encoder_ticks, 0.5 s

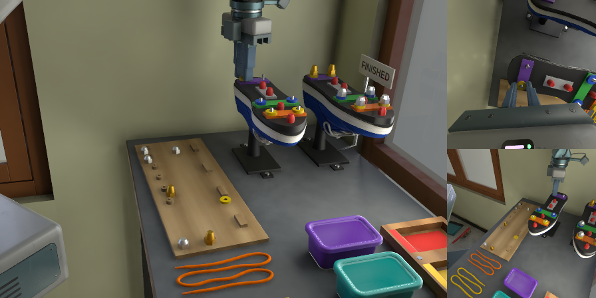R joints 0 50 -11 65 9 66 11, 707 -64 950, 1 0 -100, -37 -93 0, 19. Torso joints 511. Base. Camera -107 -527 1229, 76 47 -44, 54 -84 3
2048,2613,1925,2784,2148,2798,2175,19,511,0,0,2048

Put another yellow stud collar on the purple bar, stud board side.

2048,2614,1926,2785,2148,2796,2175,34,511,0,0,2048
